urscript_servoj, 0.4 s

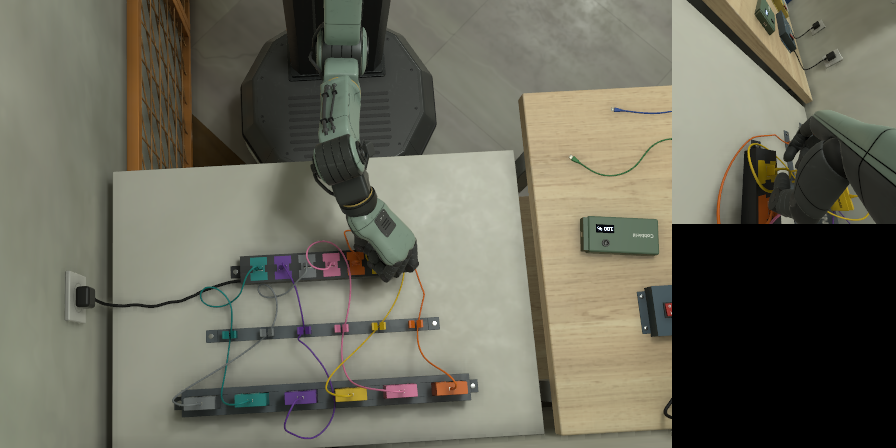R joints 5 6 125 23 -90 -57, 583 38 905, 36 -18 -92, 59 81 7, 9, tips 22 36 129, 23 77 131, 8 52 89, -14 48 80. Torso joints 602. Base. Camera 780 -59 2269, -20 1 -98, 6 100 0
servoj([0.0828, 0.1121, 2.1872, 0.4019, -1.5755, -0.9927])
rq_move(235)
set_thumb([0.022, 0.036, 0.129])
set_index([0.023, 0.077, 0.131])
set_middle([0.008, 0.052, 0.089])
set_ring([-0.014, 0.048, 0.080])
set_torso([0.602])
set_base([0.000, 0.000, 0.0000])

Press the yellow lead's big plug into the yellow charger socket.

servoj([0.0693, 0.0799, 2.3398, 0.3957, -1.6834, -0.9365])
set_thumb([0.022, 0.037, 0.129])
set_middle([0.008, 0.052, 0.090])
set_base([0.000, 0.000, 0.0003])
